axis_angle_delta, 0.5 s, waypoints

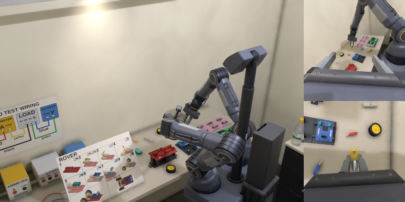R 528 -256 78, 22 41 -88, 97 -3 23, 21. L 258 132 392, 41 -83 -37, -90 -30 -32, 110. Base. Camera -617 1182 1232, 63 -62 -47, -70 -71 -1

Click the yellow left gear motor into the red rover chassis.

right position: 0.1 -6.8 0.3; rotation: -0.83 -0.54 0.14 32.3; gripper: 0.0
left position: 0.0 0.0 0.0; rotation: -0.03 -0.99 0.14 0.1
